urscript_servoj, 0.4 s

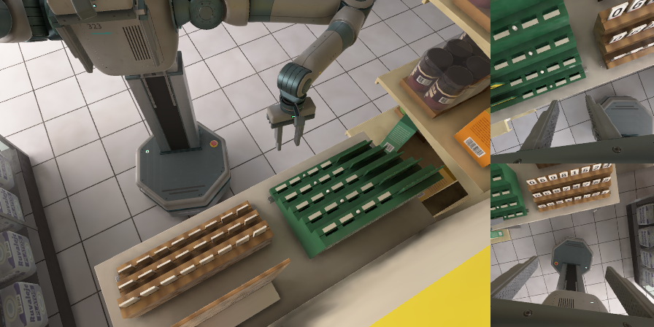R joints 133 10 -80 101 -44 96 -82, 359 54 643, 0 0 -100, 0 -100 0, 128. L joints 15 86 -15 137 79 -88 56, 405 451 275, 16 4 -99, 14 -99 -1, 51. Torso joints 829. Base. Camera 867 235 1150, -42 7 -90, 14 99 1
servoj([2.3267, 0.1727, -1.3925, 1.7619, -0.7757, 1.6823, -1.4352]) # right
rq_move(0) # right
servoj([0.2703, 1.5036, -0.2668, 2.3920, 1.3811, -1.5399, 0.9741]) # left
rq_move(153) # left
set_torso([0.829])
set_base([0.000, 0.000, 0.0000])

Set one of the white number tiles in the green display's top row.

servoj([2.3268, 0.1739, -1.3924, 1.7608, -0.7748, 1.6838, -1.4366]) # right
servoj([0.5272, 1.1062, -0.5494, 2.4499, 1.0757, -1.8264, 1.2035]) # left
set_base([0.000, 0.000, 0.0001])
